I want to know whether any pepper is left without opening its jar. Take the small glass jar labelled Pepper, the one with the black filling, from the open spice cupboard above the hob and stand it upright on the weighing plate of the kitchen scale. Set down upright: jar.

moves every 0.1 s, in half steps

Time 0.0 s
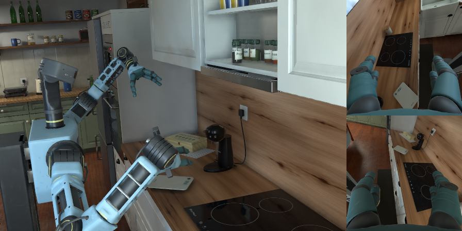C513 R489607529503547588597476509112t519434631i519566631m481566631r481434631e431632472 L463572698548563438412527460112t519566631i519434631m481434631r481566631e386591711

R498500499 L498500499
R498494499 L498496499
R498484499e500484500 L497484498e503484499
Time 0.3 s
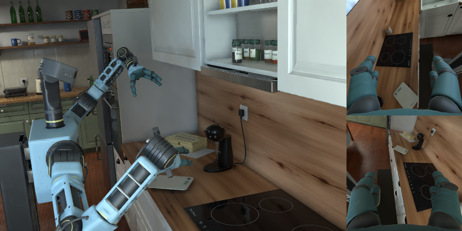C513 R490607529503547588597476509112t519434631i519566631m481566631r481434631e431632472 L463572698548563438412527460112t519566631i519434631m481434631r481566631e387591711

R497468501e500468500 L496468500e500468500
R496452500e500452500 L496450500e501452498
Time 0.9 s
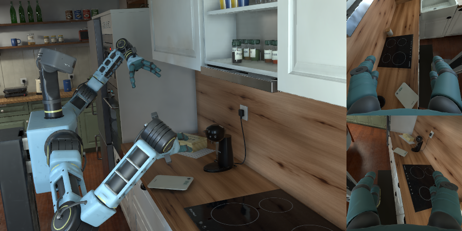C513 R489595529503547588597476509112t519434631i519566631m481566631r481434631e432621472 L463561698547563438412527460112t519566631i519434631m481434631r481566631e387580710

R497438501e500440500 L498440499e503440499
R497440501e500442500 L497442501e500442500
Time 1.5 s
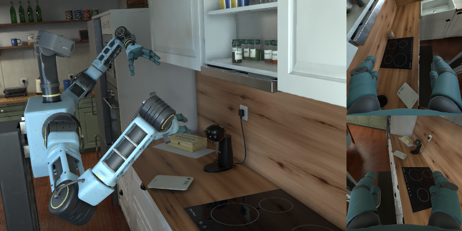C513 R489581529503547588597476509112t519434631i519566631m481566631r481434631e432607472 L463547698547563438412527460112t519566631i519434631m481434631r481566631e387566710

R498460499e496454502 L498460499e494454503
hold
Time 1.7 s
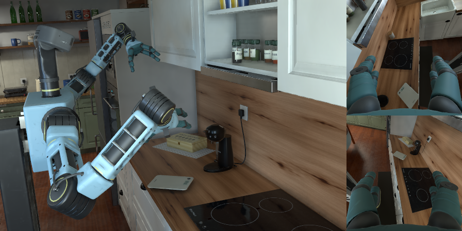C513 R490577529503547588597476509112t519434631i519566631m481566631r481434631e431603472 L463543698548563439412527460112t519566631i519434631m481434631r481566631e387562710

hold
L496494500
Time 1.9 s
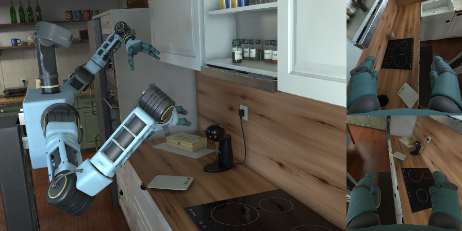C513 R490576529503546588597476509112t519434631i519566631m481566631r481434631e431601472 L463542698548563439412527460112t519566631i519434631m481434631r481566631e386561711

hold
hold
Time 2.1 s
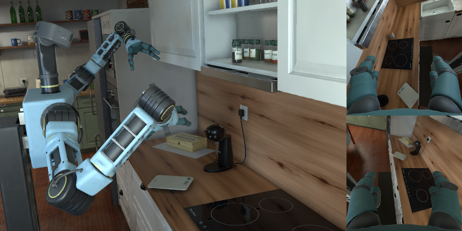C513 R490576529503547588597476509112t519434631i519566631m481566631r481434631e431601472 L463542698548563438412527460112t519566631i519434631m481434631r481566631e386560711

hold
L499498497t500499500i500501500m500501500r500499500
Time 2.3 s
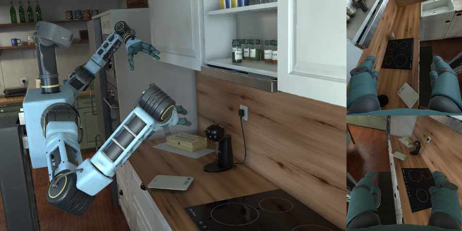C513 R490576529503547588597476509112t519434631i519566631m481566631r481434631e431601472 L463541698547563438412527460112t519566631i519434631m481434631r481566631e386560711

L505498491500498500500t500488500i500512500m500512500r500488500
L514496483501496498500i500512500m500512500r500488500
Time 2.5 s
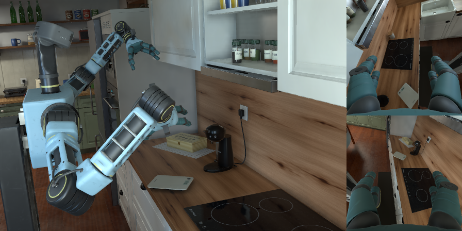C513 R490576529503547588597476509112t519434631i519566631m481566631r481434631e431601472 L464541697548563439413527460103t519559632i519440632m481440632r481560632e387560711

L534494464499492497500t500489500i500511500m500511500r500489500
L554490446499488497500t500489500i500511500m500511500r500489500
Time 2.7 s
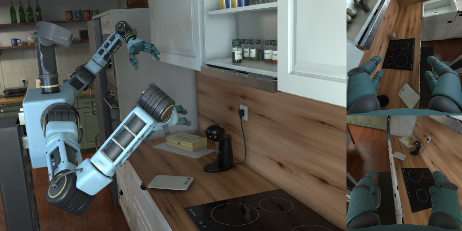C513 R489576529503547588597476509112t519434631i519566631m481566631r481434631e431601472 L467541695549563440414528458091t519553631i519446631m481446631r481554631e387560711

L575486426498482496500t500489500i500511500m500511500r500489500
L589482413498478496500t500489500i500511500m500511500r500489500
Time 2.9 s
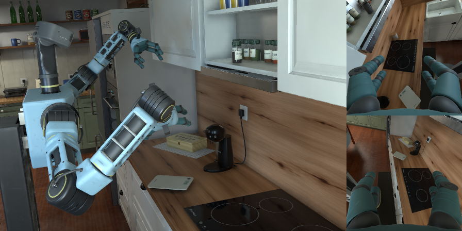C513 R490576529503547588597476509112t519434631i519566631m481566631r481434631e431601472 L473540689553562442416528454076t519545631i519453631m481453631r481547631e390560710

L596480405496474495500t500489500i500511500m500511500r500489500
L598478402494472494500t500489500i500511500m500511500r500489500
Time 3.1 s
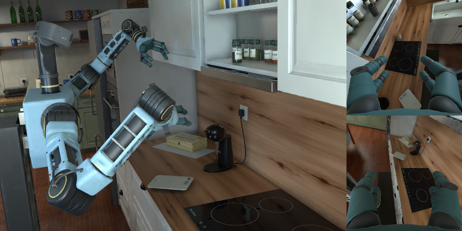C513 R490576529503547588597476509112t519434631i519566631m481566631r481434631e431601472 L481539682557562445419528448064t519539631i519459632m481459632r481541632e394558708

L598474402492470491500t500489500i500511500m500511500r500489500
L598470402490468490500t500495500i500510500m500510500r500490500e551476472
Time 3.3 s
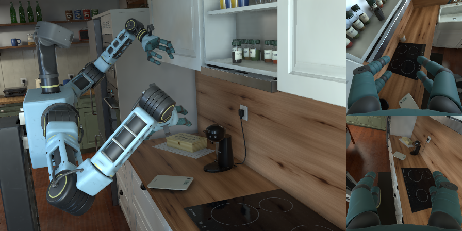C513 R490576529503547588597476509112t519434631i519566631m481566631r481434631e431601472 L490537674562559449424528441051t519532631i519465632m481465632r481535632e399557707

L596468403486468488500t500496500i500505500m500505500r500495500e550472469
L596466403486466485500i500501499m500501499r500499499
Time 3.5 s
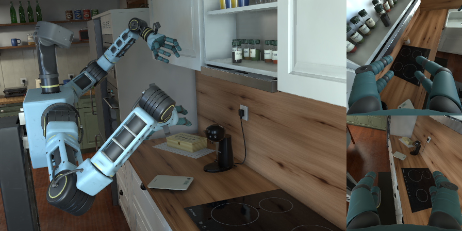C513 R490576529503547588597476509112t519434631i519566631m481566631r481434631e431601472 L498534667568556453431528434046t519531631i519469632m481469632r481531632e403555704

L594462402482462483500t500491498i500511498m500511498r500489498
L594460402479460481500t500499500i500502500m500502500r500498500
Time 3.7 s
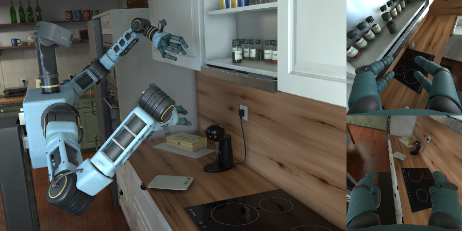C513 R490576529503547588597476509112t519434631i519566631m481566631r481434631e431601472 L506532659575551458439528426038t519526631i519473631m481473631r481527631e407552701

L595456404474458478500t500501500i500501500m500501500
L595452407471456474500
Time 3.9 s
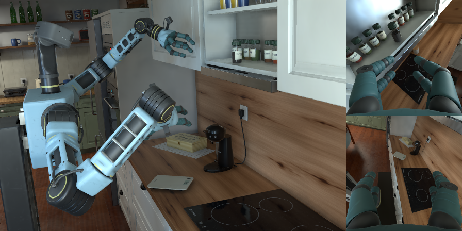C513 R490576528503547588597476509112t519434631i519566631m481566631r481434631e431601472 L514528652582545463449525418040t519528631i519472631m481472631r481528631e411550698

L596450410466452471500
L597450415463450467500
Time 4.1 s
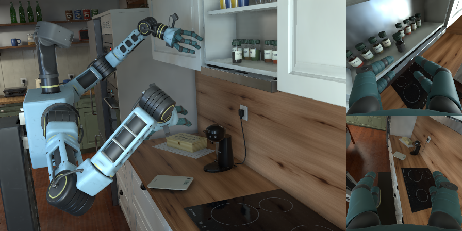C513 R490576528503547588597476509112t519434631i519566631m481566631r481434631e431601472 L522525645589536471462521410041t519529631i519471631m481471631r481529631e416547693

L595454423463452465500
L592458433464456463500
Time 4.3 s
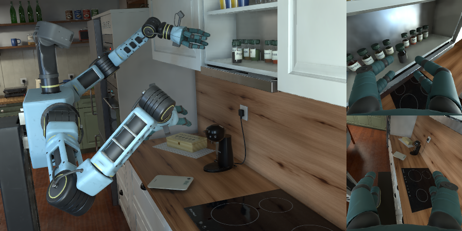C513 R490576528503547588597476509112t519434631i519566631m481566631r481434631e431601472 L530521639595526480476514404042t519529631i519471631m481471631r481529631e420545687

R496498502 L583466449468462468500
L570476462473470471500
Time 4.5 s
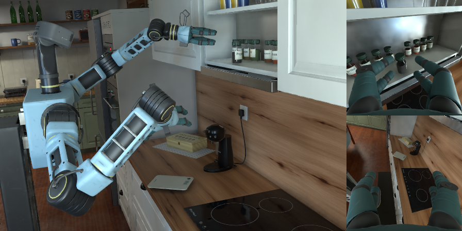C513 R490576528503547588597476509112t519434631i519566631m481566631r481434631e431601472 L537518635598516488487507401042t519529631i519471631m481471631r481529631e425544681

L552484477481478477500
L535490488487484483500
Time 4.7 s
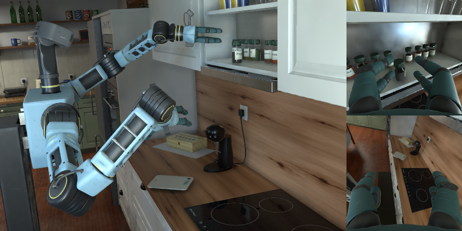C513 R490576528503547588597476509112t519434631i519566631m481566631r481434631e431601472 L542517633599510493493503400042t519529631i519471631m481471631r481529631e428543676

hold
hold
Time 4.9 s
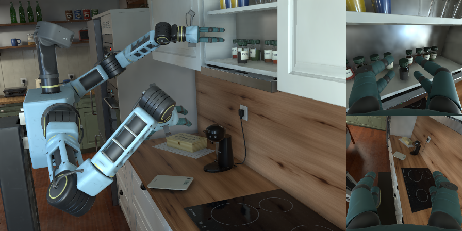C513 R490576528503547588597476509112t519434631i519566631m481566631r481434631e431601472 L543517632600508495495501400042t519529631i519471631m481471631r481529631e429544673

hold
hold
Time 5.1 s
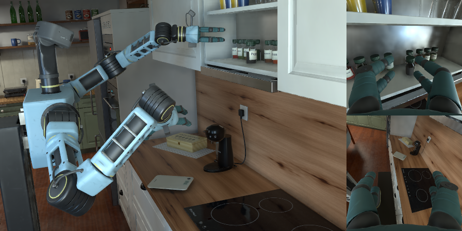C513 R490576529503547588597476509112t519434631i519566631m481566631r481434631e431601472 L544516632600507496496500400042t519529631i519471631m481471631r481529631e429544673

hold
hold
